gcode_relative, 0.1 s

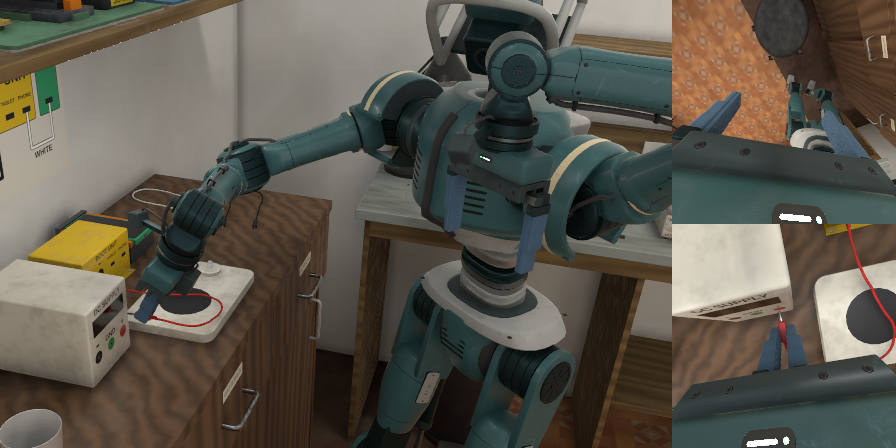R 585 -161 89, 31 -33 -89, -71 -70 1, 10. L 311 276 350, 0 0 -100, 0 -100 0, 110. Base. Camera 887 787 713, -52 -74 -43, -83 55 6

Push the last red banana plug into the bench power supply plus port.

T1 G91 G1 X1.5 Y-1.1 Z-10.4 A0.0 B0.0 C0.0 S0.0
